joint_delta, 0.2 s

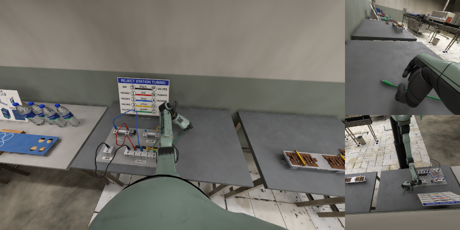R joints 11 35 64 -44 -108 133, 631 -277 48, 22 -34 -91, -84 -55 0, 11, tips 22 35 129, 23 78 130, 8 53 89, -13 49 80. Torso joints 683. Base. Head -15 48. Camera 107 -20 812, 65 -17 -74, -26 -97 0

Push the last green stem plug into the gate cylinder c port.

R513529432507534521501i500500500m500500500r500500500 B500500500
